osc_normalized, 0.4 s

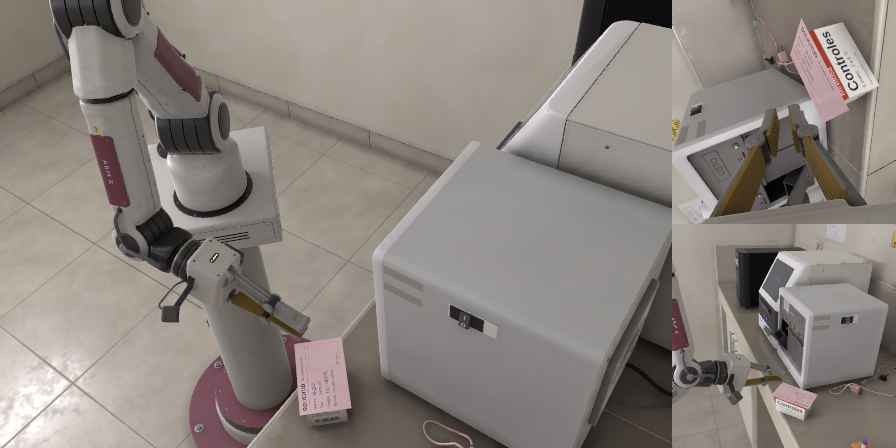R 160 -460 981, 76 -55 -35, -26 24 -94, 14. Camera 203 -1074 1777, 4 71 -70, 98 -15 -9

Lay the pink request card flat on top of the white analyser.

[-0.282, 0.064, -0.097, -0.176, -0.161, 0.068, 0.81]
